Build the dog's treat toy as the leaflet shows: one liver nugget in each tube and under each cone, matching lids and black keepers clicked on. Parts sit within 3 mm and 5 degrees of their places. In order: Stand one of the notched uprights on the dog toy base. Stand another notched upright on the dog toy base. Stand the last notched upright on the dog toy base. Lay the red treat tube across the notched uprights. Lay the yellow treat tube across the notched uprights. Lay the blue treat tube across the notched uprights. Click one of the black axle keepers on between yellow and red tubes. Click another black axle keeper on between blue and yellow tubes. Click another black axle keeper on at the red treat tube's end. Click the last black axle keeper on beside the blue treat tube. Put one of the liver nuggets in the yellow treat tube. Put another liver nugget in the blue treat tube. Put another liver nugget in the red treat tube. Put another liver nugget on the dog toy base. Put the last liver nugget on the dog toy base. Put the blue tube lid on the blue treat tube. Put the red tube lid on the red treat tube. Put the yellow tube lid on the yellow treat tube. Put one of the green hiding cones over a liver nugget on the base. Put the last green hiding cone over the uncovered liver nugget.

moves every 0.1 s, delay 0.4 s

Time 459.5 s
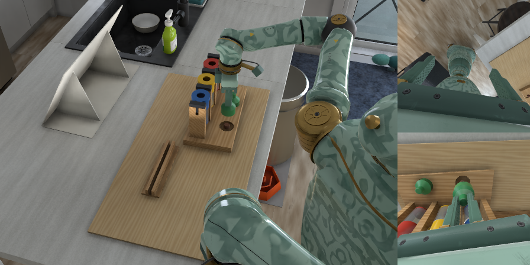C546 R524736510501600500493500400016e593664502 L511676324501600500461501592110e567633281

hold
hold
R500505500
R499511500
R499512500
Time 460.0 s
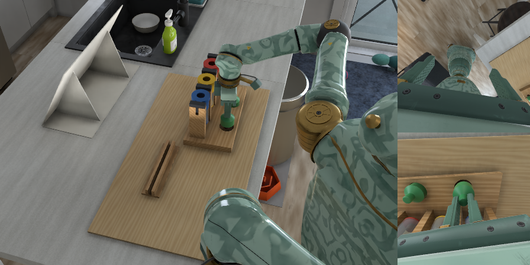C546 R524746510500600500493500400016e592668503 L511676324501600500461501592110e567633281

R500509500501500501500
R501507500
R501506500
hold
hold
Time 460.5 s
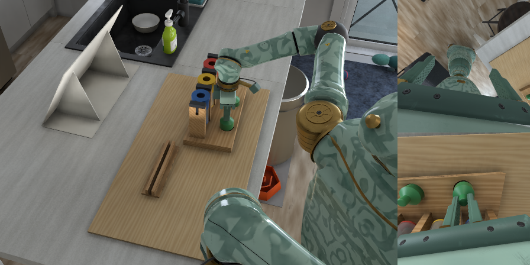C546 R524750510500600500493500400016e591669503 L511676324501600500461501592110e567633281

R500501500500500500513
hold
hold
hold
hold
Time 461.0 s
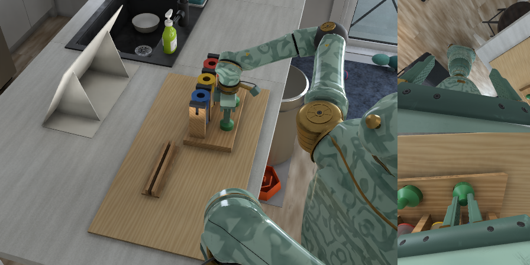C546 R524752510500600501493501400017e591670504 L511676324501600500461501592110e567633281

hold
R501490500e503499499
R501478499e507494497
R502465495e508487495
R503457490e509482494
R504451487e510478492
R504449486e509479492
